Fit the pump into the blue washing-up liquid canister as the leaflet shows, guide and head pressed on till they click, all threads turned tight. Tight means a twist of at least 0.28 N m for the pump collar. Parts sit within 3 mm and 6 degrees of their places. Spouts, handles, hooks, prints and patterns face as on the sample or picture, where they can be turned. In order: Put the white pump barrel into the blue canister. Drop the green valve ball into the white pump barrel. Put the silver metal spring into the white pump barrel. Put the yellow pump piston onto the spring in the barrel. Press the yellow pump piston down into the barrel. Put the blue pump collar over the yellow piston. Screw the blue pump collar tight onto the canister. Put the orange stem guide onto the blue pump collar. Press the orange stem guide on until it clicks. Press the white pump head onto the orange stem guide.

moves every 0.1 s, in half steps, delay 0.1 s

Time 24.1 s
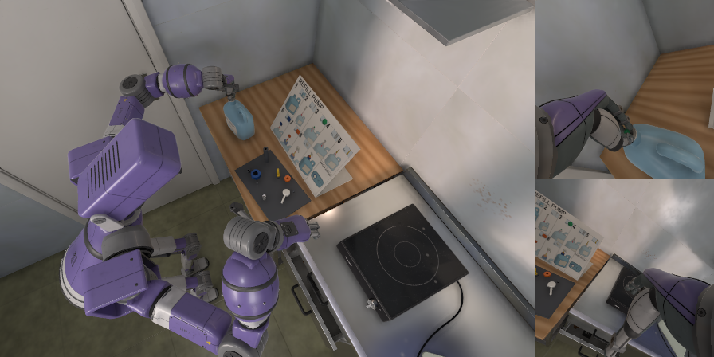C562 R501680300500600500592500539096t515488623i521606624m504606625r487607622e472686239 L446723466500600500486500401005t516464624i524445626m507444625r490459560e367684439

Lt500501500i500499500m500499500
Lt500501500i500498500
Lt500502500i500497500m500497500
Lt500503500i500497500m500497500
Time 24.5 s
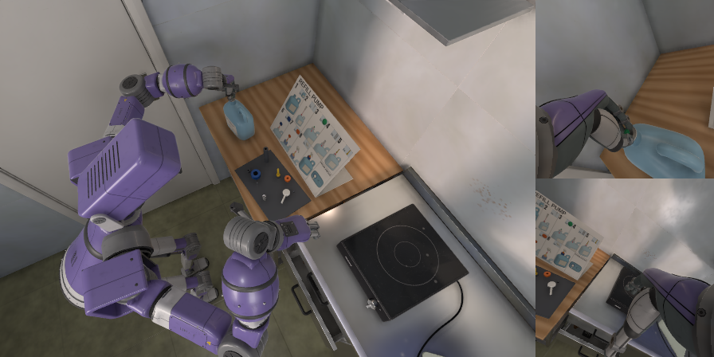C562 R501680300500600500592500539096t515488623i521606624m504606625r487607622e472686239 L446723466500600500486500401007t515466624i524444625m507444625r490459560e367684439

Lt500505500i500492500m500494500r500500501
Lt500503500i500491500m500495500r500501503
Li500492500m500496500r500501504
Li500496500r500501504
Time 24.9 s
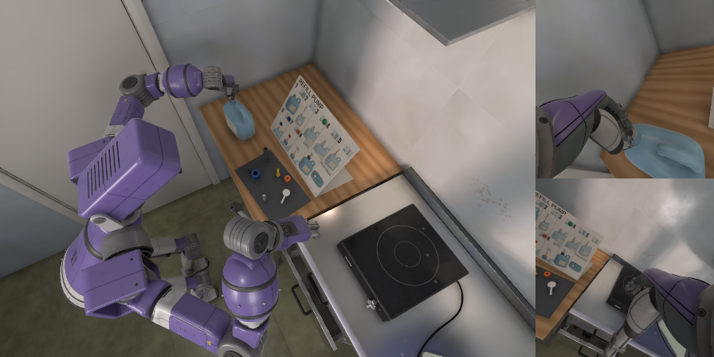C562 R501680300500600500592500539096t515488623i521606624m504606625r487607622e472686239 L446723466500600500486500401015t515469624i524439625m507439625r490459561e367684439

L500496500i500501500r500500503
L500478500
L502460496i500502500
L508454477500506500500
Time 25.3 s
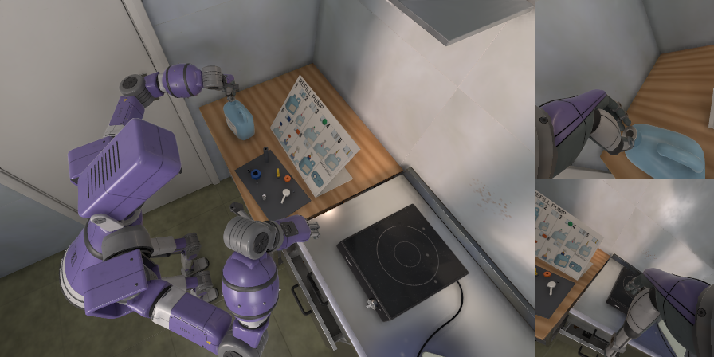C562 R501680300500600500592500539096t515488623i521606624m504606625r487607622e472686239 L446721466500600500486500401020t515470624i524435625m507436625r490460566e367684439

L515462452500512500500i500501500
L526482423500518500500e514490499
L532502402500522500500e522492498
L537512392500524500500e530496497
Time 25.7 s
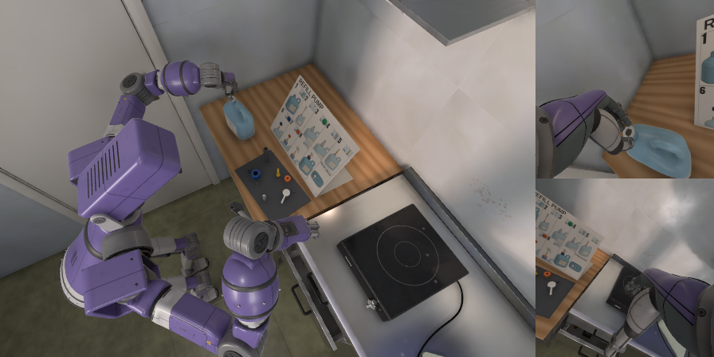C562 R501680300500600500592500540096t515488623i521606624m504606625r487607622e472686239 L449714457500600500479500402019t515470624i524436625m507436625r490460566e369682438

L537514388498526500500e540500494
L537512392498524500500e544500494
L537514388498526500500e549500491
L535514392500526500500e553504489
